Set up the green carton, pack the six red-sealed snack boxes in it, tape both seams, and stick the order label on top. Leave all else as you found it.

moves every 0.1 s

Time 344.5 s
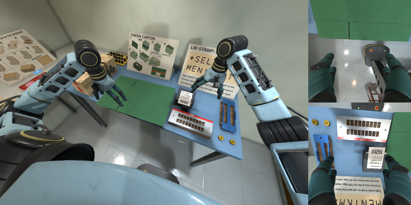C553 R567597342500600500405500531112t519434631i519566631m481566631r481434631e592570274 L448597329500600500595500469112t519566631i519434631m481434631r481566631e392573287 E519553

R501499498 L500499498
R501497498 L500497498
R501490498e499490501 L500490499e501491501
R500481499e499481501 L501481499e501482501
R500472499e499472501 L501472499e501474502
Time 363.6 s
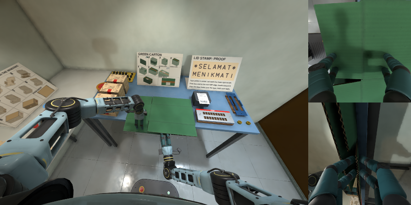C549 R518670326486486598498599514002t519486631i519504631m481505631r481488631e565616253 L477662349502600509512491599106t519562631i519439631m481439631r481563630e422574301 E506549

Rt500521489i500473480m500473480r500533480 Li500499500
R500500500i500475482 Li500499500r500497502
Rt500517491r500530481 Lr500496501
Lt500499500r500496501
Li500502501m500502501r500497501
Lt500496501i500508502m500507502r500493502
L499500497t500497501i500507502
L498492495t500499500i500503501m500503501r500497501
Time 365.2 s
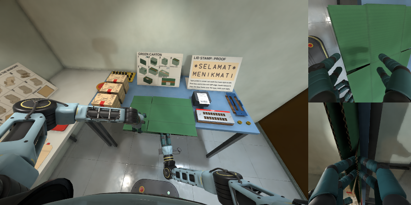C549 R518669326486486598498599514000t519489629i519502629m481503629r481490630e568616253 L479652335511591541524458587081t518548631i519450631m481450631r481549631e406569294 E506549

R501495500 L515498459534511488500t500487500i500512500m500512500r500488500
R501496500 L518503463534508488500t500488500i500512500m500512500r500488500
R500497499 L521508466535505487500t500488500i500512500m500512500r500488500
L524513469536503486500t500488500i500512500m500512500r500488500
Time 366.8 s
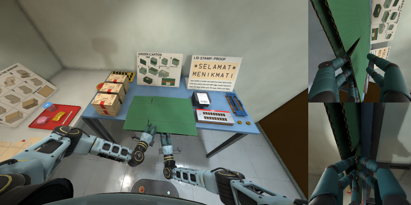C549 R518667326486486598498599514000t519489629i519502629m481503629r481490630e570615253 L498657330536531588512405529030t518523631i519476631m481476631r481524631e417596285 E506549

Lt500495500i500505500m500505500r500495500
Lt500495500i500505500m500505500r500495500
Lt500498499i500504499m500504499r500497499
Lt500492497i500514495m500513495r500487495
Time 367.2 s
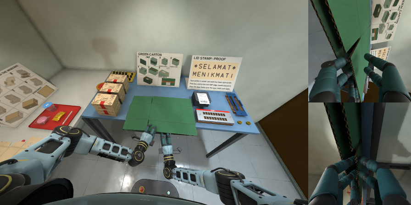C549 R518667326486486598498599514000t519489629i519502629m481503629r481490630e570615253 L498657330536531588512405529020t518517631i519481631m481482631r481518631e417596285 E506549

Lt500487494i500523490m500522490r500479490
Lt500487494i500523489m500522489r500479490
Lt500490497i500517493m500516493r500485494
Rt500516492m500476483r500532479 Lt500509505i500491504m500490505r500510505
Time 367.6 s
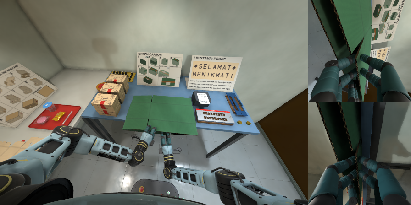C549 R518667326486486598498599514000t519489629i519503629m481503629r481490630e570615253 L498657330536531588512405529000t518507627i519492627m481493627r481507627e417596285 E506549

Lt500502502i500503500m500502501r500498501
Lt500494497i500516492m500515493r500486493
Lt500483491i500528484m500527484r500474485
Lt500486492i500525485
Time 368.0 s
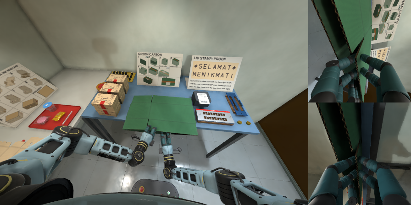C549 R518667326486486598498599514000t519489629i519503629m481503629r481490630e570615253 L498657330536531588511405529000t518507627i519493628m481493628r481507628e417596285 E506549

Lt500489494
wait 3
R503499500498500499500 L497488498506500498500
R506498500495500499500 L494475496511500496500
R510498499493500498500 L490460497515500494500
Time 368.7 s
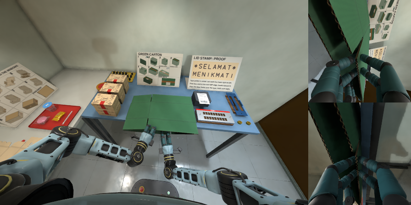C549 R519667326486489598498599510000t519489629i519503629m481503629r481490630e572615253 L498652330537524590509403522000t518507627i519493628m481494628r481508628e416595284 E506549

R515498498493501498500 L486451498516500493500
R520499497493501498500 L480446500516500494500e476482500
R525499497494501499500 L475446501515500494500
R531499496495501499500 L469449503512500496500
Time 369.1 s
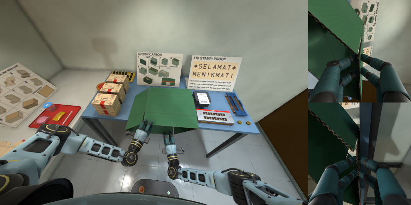C549 R524667325486497599500600502000t519489629i519503629m481503629r481490630e580613253 L492635330538506592502400506000t518507627i519494628m481494628r481508628e409591284 E506549

R538499495e532489498 L463454504508500497500
R546500494498501499500e534486497 L456464506505500498500i500521487m500521486r500476485
R552500493 L450476506
R554500493r500532477 L447495507
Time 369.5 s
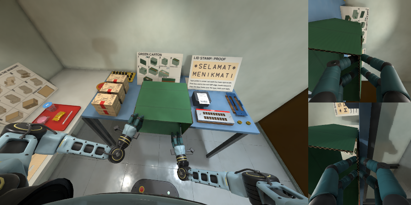C549 R538667324486500599500600500000t519489629i519503629m481503629r481490630e591609252 L478623332538501592500400501000t518508627i519494628m481494628r481508628e396581280 E506549

R553500492500500500500 L448512506
R547500493 L454528506
R540500494 L461535505e496500494
R527500496 L474529503
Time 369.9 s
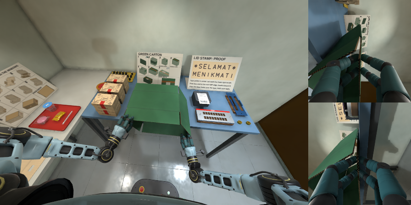C549 R553667322486500599500600500000t519489629i519503629m481504629r481490630e600605249 L463632334538500592500400500000t518508627i519494628m481494628r481508628e390577274 E506549

R514500497 L487516501
R497500500 L504493498
R482500501 L519473496
R467499503 L532464494
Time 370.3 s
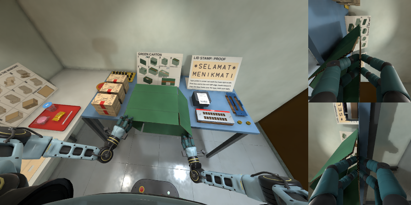C549 R552667322486500599500600500000t519490629i519503629m481504629r481490630e600605249 L465629333538501593500400501000t518508627i519494628m481494628r481508628e389577274 E506549

R460496504 L540463494500499500500
R467482505496498500500 L539459498497498501500
R480466506491496500500e523481505 L532452504492496501500e504490513
R493451509486496501500e540467504 L522446517487497502500e498476511
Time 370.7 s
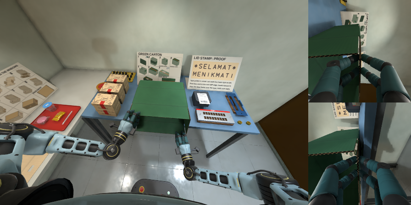C549 R542661324484506599499600494000t519490629i519504629m481504629r481491630e599605250 L476616334535506594500400506000t518508627i519494628m481494628r481508628e391576277 E506549

R500444512483497501500e542461503 L514445530484498502500
R502441514482498502500e538460502 L509447538482500502500
R501441514481499501500 L505449540481500502500
R500442510481499502500 L504451537480500502500m500520487r500475483
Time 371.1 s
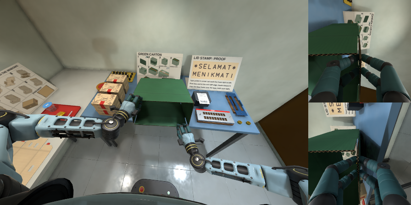C549 R542643328483526595498596473000t519490629i519504629m481504629r481491630e612592251 L479600347533526591502404527000t518508627i519494628m481494627r481508628e390564280 E506549

R500443506481499502500 L503453533480500502500
R500445503481499502500 L503456530480501502500
R500446502481500501500 L503459529480501502500
R500448502480500501500 L503462528480501502500
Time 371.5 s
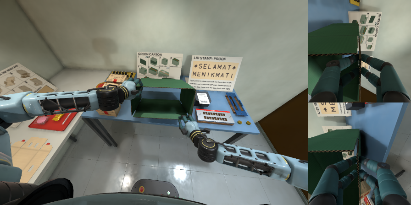C549 R542625330482546587496588453000t519490629i519504629m481504629r481491630e619580252 L480586357532546582504412548000t518507627i519494628m481494627r481508628e391553283 E506549

R500450502480500501500 L503466527480500502500
R499452501480499502500 L503469525480500502500
R500453498480500502500t500514493 L503472522480500502500
R499455494480500502500 L502476516480500502500
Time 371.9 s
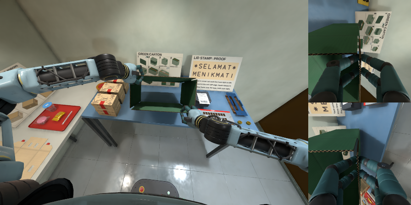C549 R542610330481564574494575434000t519490629i519503629m481504629r481491630e622570256 L480577366531564570505425566000t518508627i519494628m481494627r481508628e396544288 E506549

R499458489479500502500 L501480510480500502500
R498461484479499502500e499473513 L500484503480500502500
R498463479479499501500 L500487497480501502500
R497465475480499501500 L499491492480501502500e516488509
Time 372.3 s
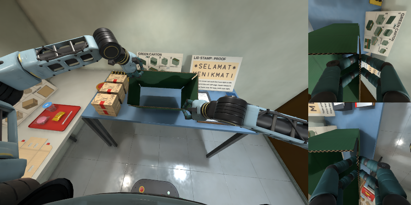C549 R541598324479579558493558419000t519490629i519504629m481504629r481491630e622562259 L481573367530579553507443582000t518508627i519494628m481494627r481508628e402539292 E506549

R497468472480500502500 L499495488480501502500e515489508
R497471470479500502500 L499499484480500502500
R497474468479500502500 L499502481481500502500
R497477468479500502500 L498506479481500502500
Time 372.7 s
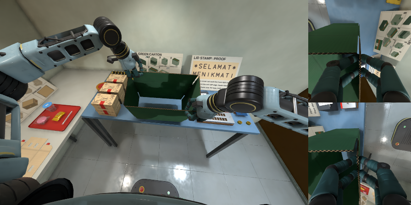C549 R541589314477589539492538408000t519490629i519504629m481504629r481491630e621556262 L480573362529590534507463593000t518508627i519494628m481494628r481508628e406536295 E506549

R497480469479500502500 L498510478480500502500
R497484471479500501500 L497514478480501502500t500489495m500520488
R498487473479499501500 L498518478480501502500
R498489474479499502500 L497520479480500502500
